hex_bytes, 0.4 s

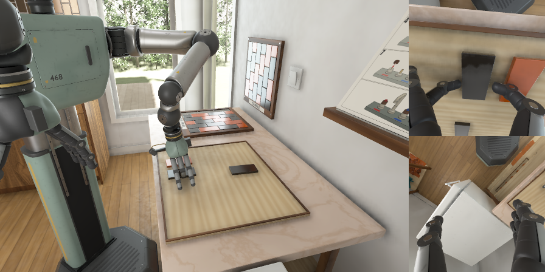R -268 231 315, 0 100 0, 51 0 86, 126, tips 0 -75 145, 23 74 147, 0 74 147, -23 74 147. L -84 502 727, 14 99 3, -24 0 97, 53, tips 0 36 131, 23 -103 129, 0 -35 134, -23 -103 129. Base. Camera 520, 0 44 90, 100 0 0

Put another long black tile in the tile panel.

80080080080080080000080080080080080080080080080080080080080D7F58498037F682794D800800800800800800800800800800800800800800800
